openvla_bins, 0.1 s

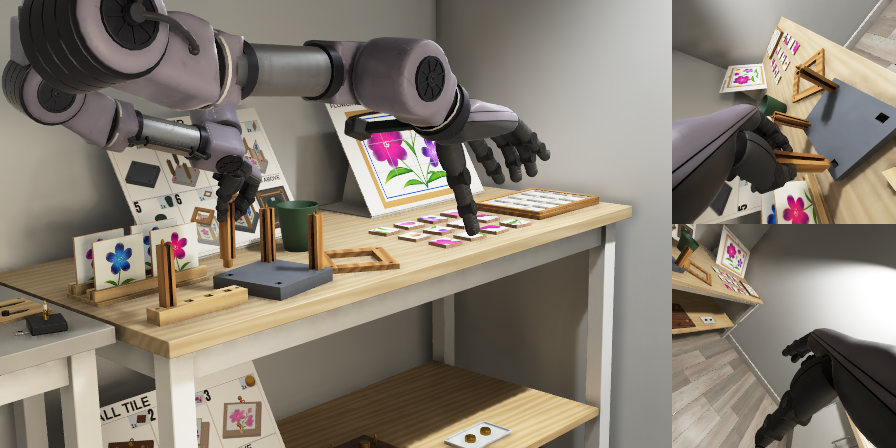R 172 -29 1171, 38 85 37, 44 -51 74, 96, tips 15 -12 123, 26 105 124, 5 106 125, -16 106 122, -40 102 103. L -188 -18 1825, -34 82 45, -58 19 -79, 14, tips 15 -32 124, 22 -61 125, 5 -61 125, -12 -43 56, -28 -40 50. Base. Camera 494, -3 -98 -21

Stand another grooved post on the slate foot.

128 128 128 128 128 128 255 128 128 128 128 128 128 128 128 128 128 128 128 128 128 128 128 130 128 128 128 128 2 128 128 128 128 128 128 128 128 128 128 128 128 128 128 128 128 128 128
